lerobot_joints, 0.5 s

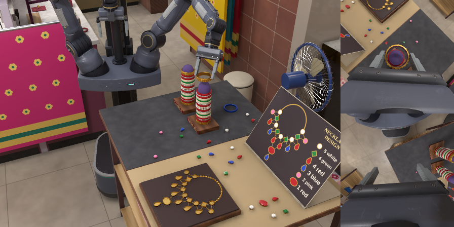R joints -35 18 24 81 -18 99 59, 309 10 402, 0 0 -100, 0 100 0, 110. L joints 53 20 37 80 -3 57 124, 534 404 277, 48 -29 -83, -52 -85 0, 68. Torso joints 522. Base. Camera 1977 130 1093, -82 7 -57, 10 100 -2
{"right_j1.pos": -34.7, "right_j2.pos": 18.3, "right_j3.pos": 24.2, "right_j4.pos": 81.1, "right_j5.pos": -17.8, "right_j6.pos": 99.4, "right_j7.pos": 58.7, "right_grip.pos": 100, "left_j1.pos": 53.3, "left_j2.pos": 19.6, "left_j3.pos": 37.2, "left_j4.pos": 80.0, "left_j5.pos": -2.8, "left_j6.pos": 56.8, "left_j7.pos": 123.8, "left_grip.pos": 62, "t1.pos": 522.4, "forward.pos": 0.0, "left.pos": 0.0, "turn_left.pos": 0.0}

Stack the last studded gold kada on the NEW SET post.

{"right_j1.pos": -34.7, "right_j2.pos": 18.3, "right_j3.pos": 24.2, "right_j4.pos": 81.1, "right_j5.pos": -17.8, "right_j6.pos": 99.4, "right_j7.pos": 58.7, "right_grip.pos": 100, "left_j1.pos": 53.1, "left_j2.pos": 20.6, "left_j3.pos": 36.3, "left_j4.pos": 81.9, "left_j5.pos": -3.4, "left_j6.pos": 54.2, "left_j7.pos": 123.8, "left_grip.pos": 60, "t1.pos": 522.4, "forward.pos": 0.0, "left.pos": 0.0, "turn_left.pos": 0.0}
